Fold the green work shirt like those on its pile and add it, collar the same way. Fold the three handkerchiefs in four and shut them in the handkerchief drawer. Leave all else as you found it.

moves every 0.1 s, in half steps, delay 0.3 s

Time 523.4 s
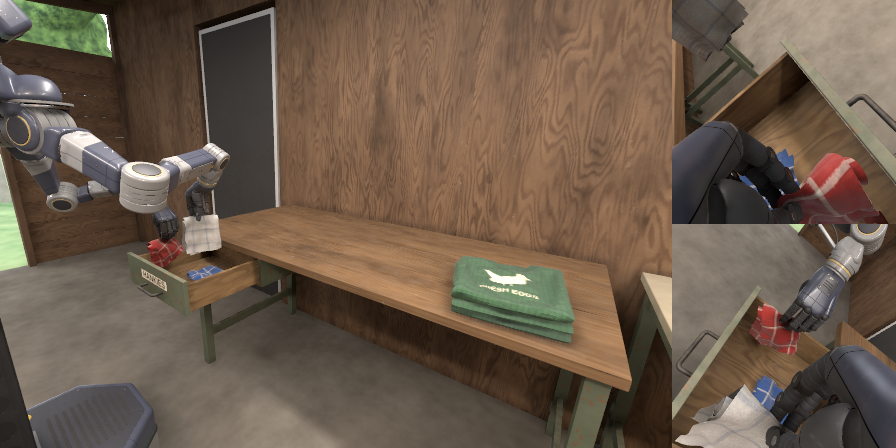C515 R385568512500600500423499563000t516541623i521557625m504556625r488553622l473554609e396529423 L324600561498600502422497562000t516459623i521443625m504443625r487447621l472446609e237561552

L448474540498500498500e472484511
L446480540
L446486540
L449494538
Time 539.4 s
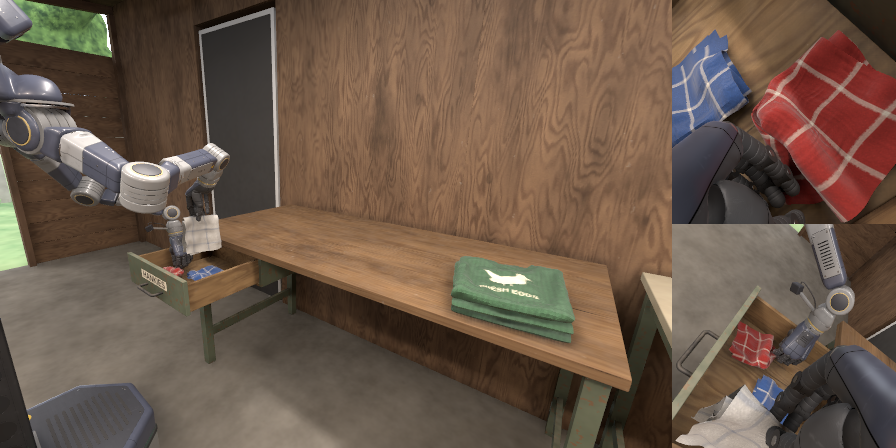C515 R385568512500600500423499563000t516541623i521557625m504556625r488553622l473554609e396529423 L325640583471593524428462558011t515465624i521438627m504441625r487441621l473438609e258556558

L507450482494500494500
L501454476490500488500t500505500i500496500m500496500r500495500l499496500
L499458474489500486500m500497500e470504499
L499460474489500486500t500504500i500495500m500496500r500496500l500495500
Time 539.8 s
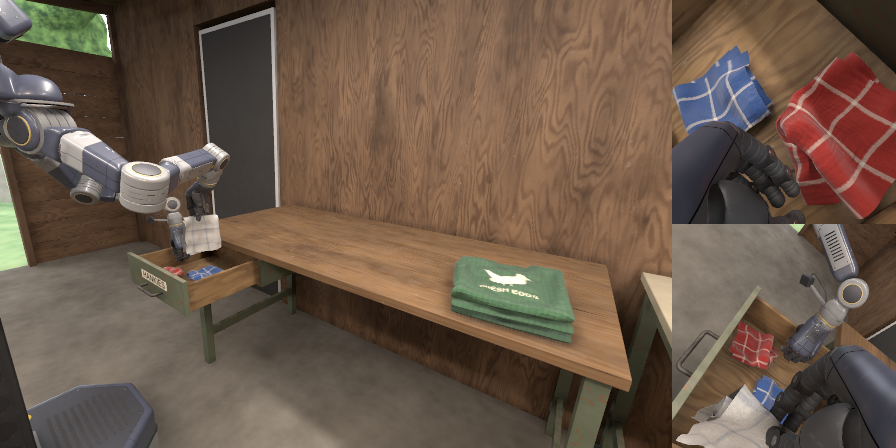C515 R385568512500600500423499563000t516541623i521557625m504556625r488553622l473554609e396529423 L328631581472593523427463558012t515467624i521440625m504440625r487439621l473437609e255555560

L499460476489500486500t500503500m500496500r500497500
L499460474488500488500t500504500i500496500m500496500r500496500l500496500
L499460474488500488500t500504500i500496500m500496500r500496500l500496500
L499462476488500488500
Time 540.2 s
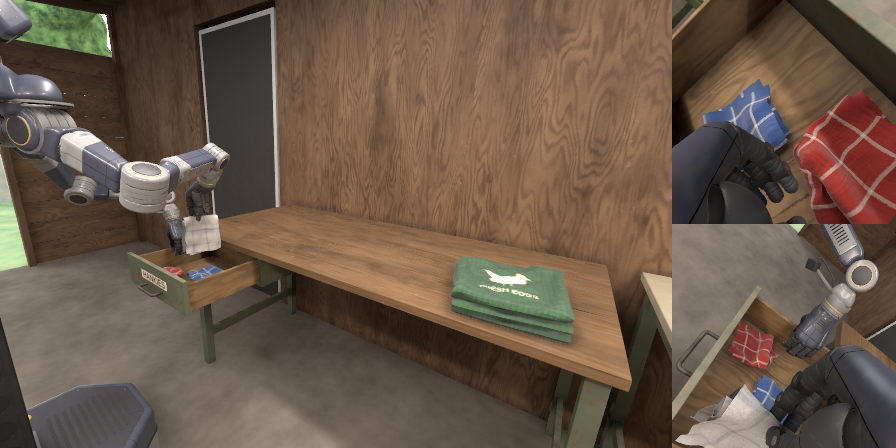C515 R385568512500600500423499563000t516541623i521557625m504556625r488553622l473554609e396529423 L328622575482597515424477561022t515471624i521435625m504435625r487434621l473432609e248557558

L497476486492500492500r500499500
hold
hold
hold
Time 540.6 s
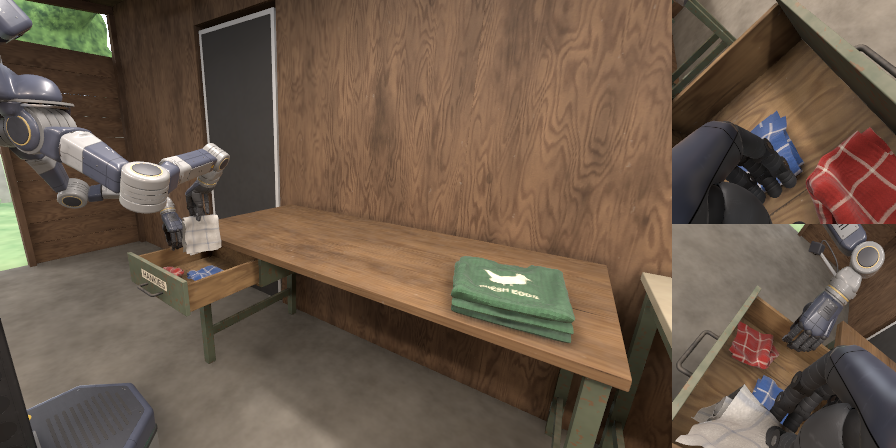C515 R385568512500600500423499563000t516541623i521557625m504556625r488553622l473554609e396529423 L329613570491599507422489562030t515475624i521431625m504431625r487430621l473428609e244559556

hold
R515518485 L490488506500500498500
R529538473500498500500 L479474513498500496500
R533548469 L475468517
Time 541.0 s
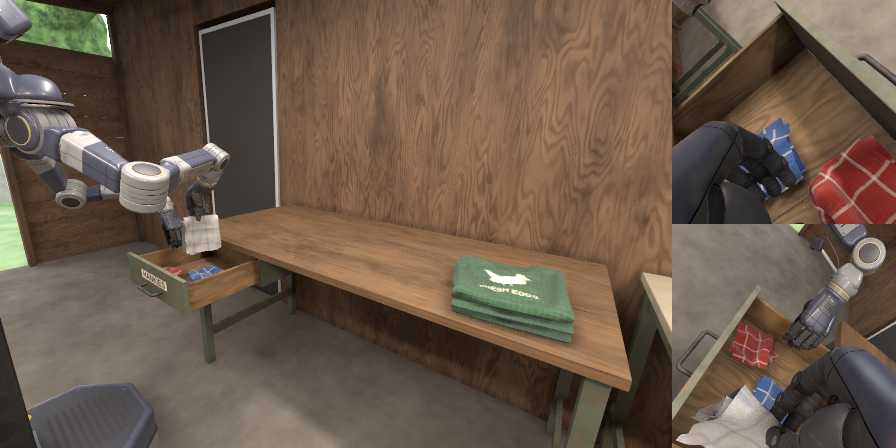C515 R385568512500600500423499563000t516541623i521557625m504556625r488553622l473554609e396529423 L329613570492599506422489562030t515476624i521430625m504430625r487430621l473428609e244559556

R533548471 L473470519498500498500
R531550473e490512490 L475472519496500498500
R527552475 L475472517496500498500
R525556479 L475470517498500496500
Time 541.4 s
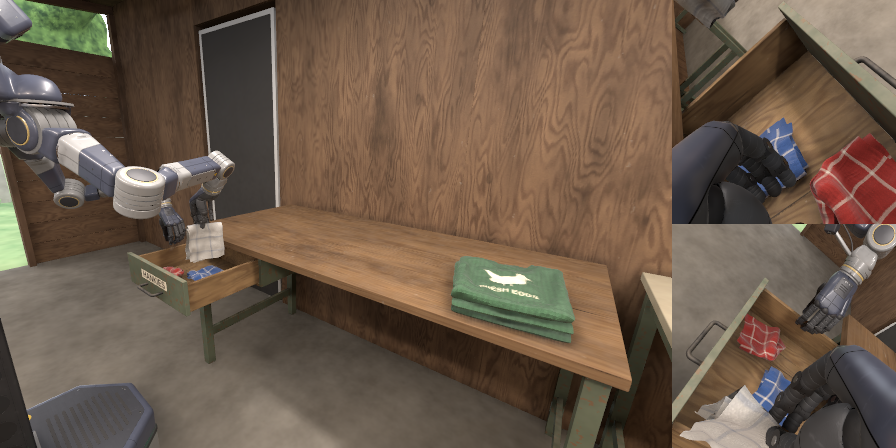C515 R391577507499600501422499563000t516541623i521557625m504556625r488553622l473554609e393533420 L325608573494600505422492562030t515476624i521430625m504430625r487430621l473428609e241558556

R521556483 L475468517498500496500
R515556487 L475470517498500498500
R508556490e494514506 L475472517498500498500
R504554494 L475470519498500498500
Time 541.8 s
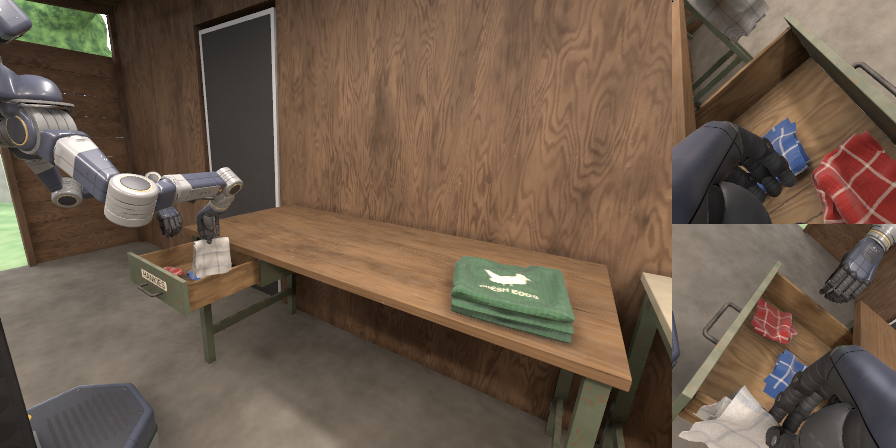C515 R397589502499600500422499563000t516541623i521557625m504556625r488553622l473554609e390537418 L320602577496600503422495562030t515476624i521430625m504430625r487430621l473428609e237557557

R500552496 L473470519496500498500e486484511
R498550500500500498500 L473470517496500496500e486486511
R496546502 L477472515
R496528500 L486484509
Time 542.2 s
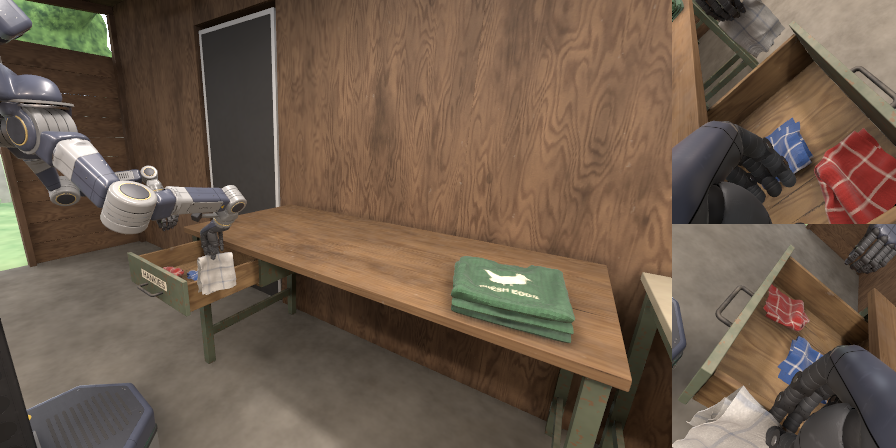C515 R399603500499600500422499563000t516541623i521557625m504556625r488553622l473554609e388541419 L314594582498600501422498562030t515476624i521430625m504430625r487430621l473428609e234555558

L494494502
hold
hold
hold
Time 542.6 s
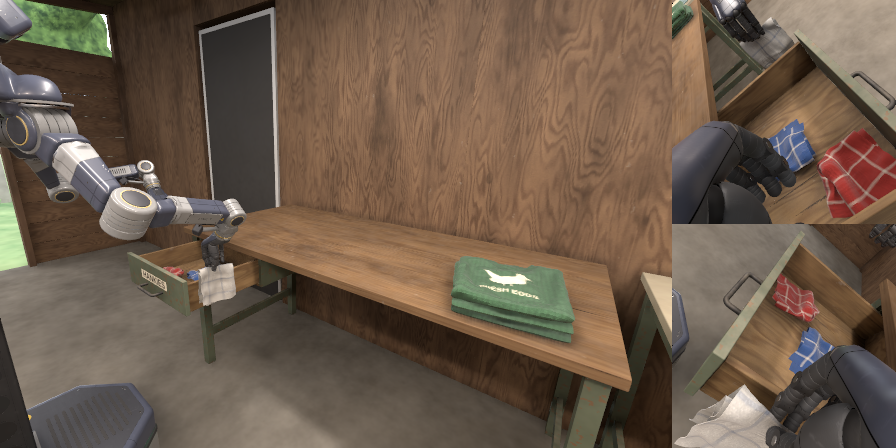C515 R399610500500600500422500563000t516541623i521557625m504556625r488553622l473554609e386544421 L311591584500600500422500563030t515476624i521430625m504430625r487430621l473428609e232554559

hold
R498498500
R498498502
hold
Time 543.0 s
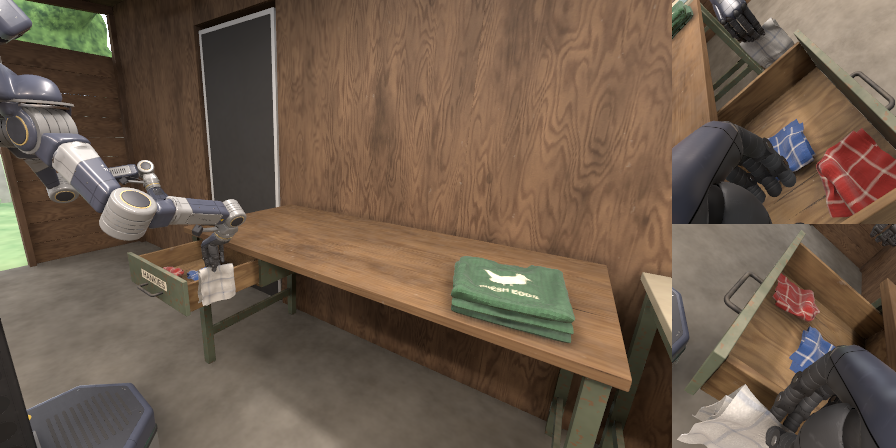C515 R399610500500600500422500563000t516541623i521557625m504556625r488553622l473554609e386544421 L311591584500600500422500563030t515476624i521430625m504430625r487430621l473428609e232554559

hold
hold
hold
hold
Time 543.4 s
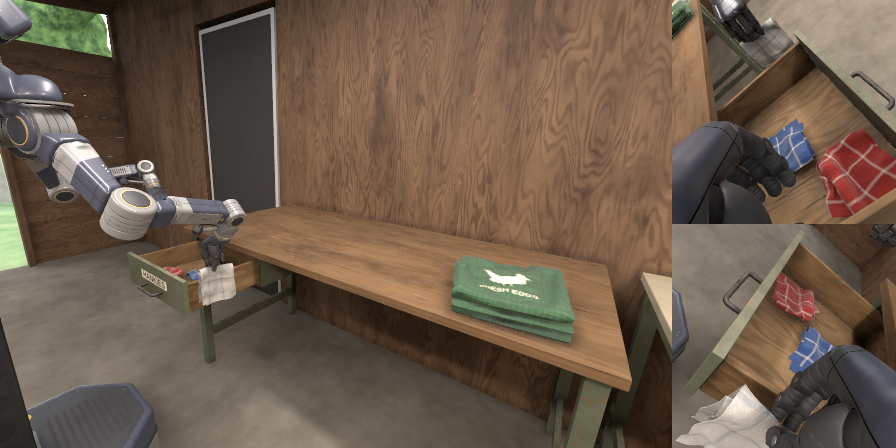C515 R399609501500600500422500563000t516541623i521557625m504556625r488553622l473554609e387544421 L311591584500600500422500563030t515476624i521430625m504430625r487430621l473428609e232554559

hold
hold
hold
hold
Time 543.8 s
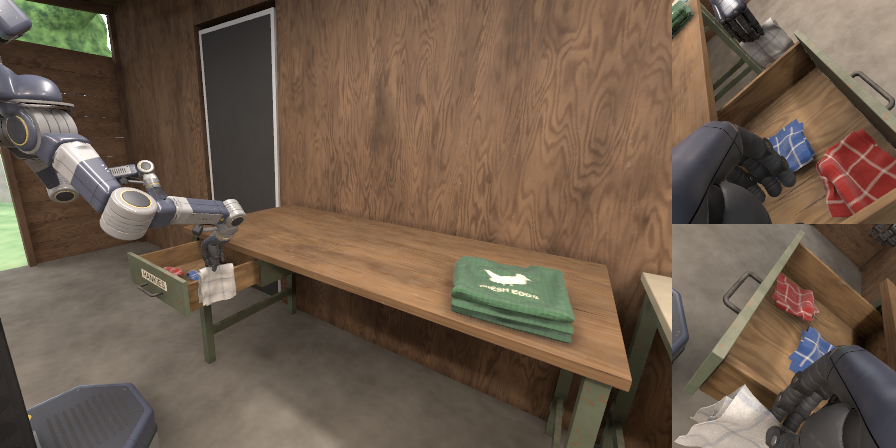C515 R399609501500600500422500563000t516541623i521557625m504556625r488553622l473554609e387544421 L311591584500600500422500563030t515476624i521430625m504430625r487430621l473428609e232554559

hold
hold
hold
hold
